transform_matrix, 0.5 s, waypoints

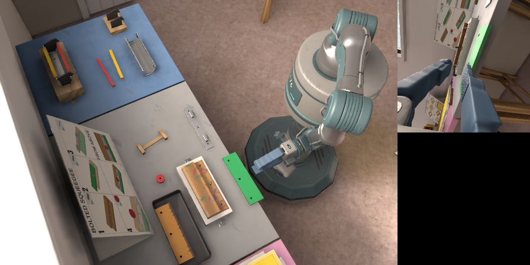R 384 345 880, 93 34 -9, -9 -4 -100, 26. Base. Camera 665 822 2111, -7 -46 -88, -99 12 1
matrix: 0.344 -0.085 0.935 0.384 -0.939 -0.037 0.342 0.345 0.005 -0.996 -0.093 0.880; gripper: 0.026
base: 0.000 0.000 0.000

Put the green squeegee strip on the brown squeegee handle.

matrix: 0.351 -0.079 0.933 0.394 -0.936 -0.031 0.350 0.346 0.001 -0.996 -0.085 0.851
